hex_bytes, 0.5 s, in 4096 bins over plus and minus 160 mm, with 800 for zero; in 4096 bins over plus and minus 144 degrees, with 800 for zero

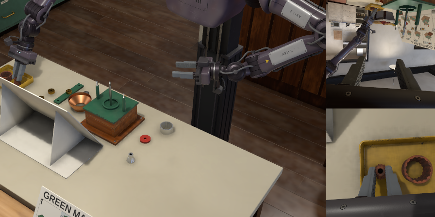R -562 1162 1599, -28 87 -41, -83 0 56, 16. L 80 972 1408, -97 12 21, -21 0 -98, 53. Base. Camera 1200, 2 63 77, 100 -3 0

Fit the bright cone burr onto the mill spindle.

7F77FE80F8027FE801BEC80080080080080080085C800800800
